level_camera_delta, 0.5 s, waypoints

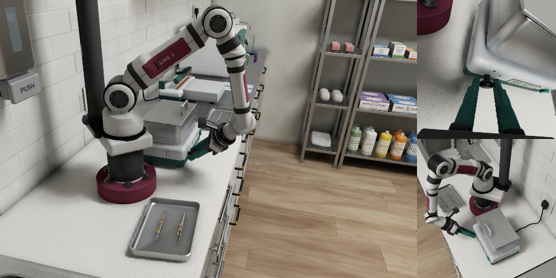R -21 538 973, -58 68 45, 19 -42 89, 23. Camera 587, 2 44 90, 100 -5 0

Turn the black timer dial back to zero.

R500500500543500491477
